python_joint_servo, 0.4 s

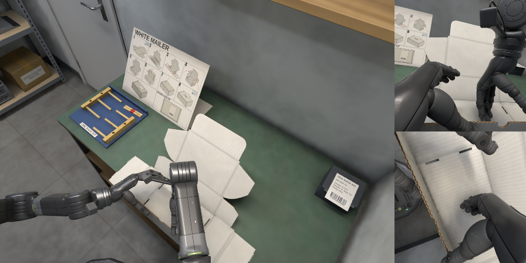R joints 86 28 -83 77 87 -100 15, 470 -167 55, -61 -38 -69, 56 41 -72, 96, tips 15 -12 123, 21 103 124, 4 103 125, -12 104 122, -28 104 102. L joints 28 16 -49 119 -10 -54 90, 483 -61 94, 41 -74 -53, -90 -25 -35, 96, tips 15 14 122, 21 -106 124, 4 -106 126, -12 -107 122, -27 -102 104. Torso joints 267. Base. Camera 333 -366 862, 46 38 -81, 64 -77 0
right.servo_j([1.496, 0.496, -1.445, 1.346, 1.521, -1.744, 0.254])
right.gripper.move(0.096)
right.move_thumb(0.015, -0.012, 0.123)
right.move_index(0.021, 0.103, 0.124)
right.move_middle(0.004, 0.103, 0.125)
right.move_ring(-0.012, 0.104, 0.122)
right.move_little(-0.028, 0.104, 0.102)
left.servo_j([0.497, 0.280, -0.849, 2.075, -0.181, -0.946, 1.578])
left.gripper.move(0.096)
left.move_thumb(0.015, 0.014, 0.122)
left.move_index(0.021, -0.106, 0.124)
left.move_middle(0.004, -0.106, 0.126)
left.move_ring(-0.012, -0.107, 0.122)
left.move_little(-0.027, -0.102, 0.104)
torso.move(0.267)
base.move(0.000, 0.000, 0.000)

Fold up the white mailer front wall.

right.servo_j([1.428, 0.678, -1.398, 1.613, 1.446, -1.558, 0.330])
right.move_index(0.021, 0.103, 0.125)
right.move_middle(0.003, 0.117, 0.123)
right.move_ring(-0.012, 0.115, 0.119)
left.servo_j([0.501, 0.277, -0.848, 2.069, -0.178, -0.951, 1.581])
left.gripper.move(0.087)
left.move_thumb(0.017, 0.006, 0.125)
left.move_index(0.021, -0.105, 0.124)
left.move_little(-0.028, -0.104, 0.102)
